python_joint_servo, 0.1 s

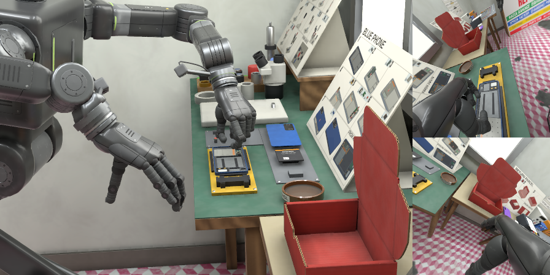R joints 40 110 -43 134 -112 42 -133, 375 -391 868, 0 0 -100, 100 0 0, 96, tips 15 -12 123, 21 106 124, 4 106 125, -13 107 122, -28 104 102. L joints 87 40 -90 111 70 -50 24, 464 36 794, -7 -4 -100, -60 80 1, 17, tips 17 -24 107, 17 -69 108, 6 -44 74, -10 -39 64, -21 -39 58. Torso joints 193. Base. Camera 649 -1332 1329, -16 92 -35, 99 15 -5
right.servo_j([0.707, 1.916, -0.750, 2.341, -1.950, 0.740, -2.328])
right.gripper.move(0.096)
right.move_thumb(0.015, -0.012, 0.123)
right.move_index(0.021, 0.106, 0.124)
right.move_middle(0.004, 0.106, 0.125)
right.move_ring(-0.013, 0.107, 0.122)
right.move_little(-0.028, 0.104, 0.102)
left.servo_j([1.523, 0.693, -1.579, 1.934, 1.220, -0.877, 0.411])
left.gripper.move(0.017)
left.move_thumb(0.017, -0.024, 0.107)
left.move_index(0.017, -0.069, 0.108)
left.move_middle(0.006, -0.044, 0.074)
left.move_ring(-0.010, -0.039, 0.064)
left.move_little(-0.021, -0.039, 0.058)
torso.move(0.193)
base.move(0.000, 0.000, 0.000)

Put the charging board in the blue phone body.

right.servo_j([0.704, 1.913, -0.753, 2.339, -1.955, 0.739, -2.326])
left.servo_j([1.518, 0.746, -1.590, 2.002, 1.068, -0.923, 0.647])
left.gripper.move(0.018)
left.move_ring(-0.010, -0.040, 0.065)
left.move_little(-0.021, -0.039, 0.060)
torso.move(0.194)
